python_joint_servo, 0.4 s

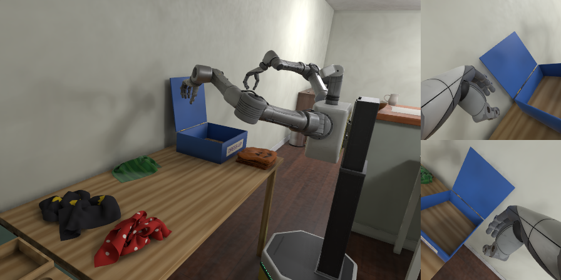R joints 115 80 -82 119 94 -73 57, 598 -220 1201, 1 0 -100, 98 18 1, 27, tips 15 29 134, 25 72 136, 6 73 135, -11 74 131. L joints 82 82 -58 99 99 -46 11, 725 323 1167, 28 -24 -93, -81 47 -36, 38, tips 14 -24 134, 25 -77 135, 6 -78 135, -11 -78 131. Torso joints 625. Base. Camera -115 1577 1426, 46 -83 -31, -86 -50 7
right.servo_j([2.015, 1.388, -1.424, 2.078, 1.632, -1.278, 0.998])
right.gripper.move(0.027)
right.move_thumb(0.015, 0.029, 0.134)
right.move_index(0.025, 0.072, 0.136)
right.move_middle(0.006, 0.073, 0.135)
right.move_ring(-0.011, 0.074, 0.131)
left.servo_j([1.434, 1.436, -1.019, 1.736, 1.733, -0.807, 0.188])
left.gripper.move(0.038)
left.move_thumb(0.014, -0.024, 0.134)
left.move_index(0.025, -0.077, 0.135)
left.move_middle(0.006, -0.078, 0.135)
left.move_ring(-0.011, -0.078, 0.131)
torso.move(0.625)
base.move(0.000, 0.000, 0.000)

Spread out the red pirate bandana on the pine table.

right.gripper.move(0.028)
right.move_index(0.025, 0.073, 0.136)
right.move_ring(-0.011, 0.073, 0.131)
left.servo_j([1.537, 1.457, -1.072, 1.859, 1.614, -1.031, 0.469])
left.gripper.move(0.037)
left.move_thumb(0.015, -0.024, 0.134)
left.move_index(0.024, -0.078, 0.135)
left.move_ring(-0.011, -0.079, 0.131)
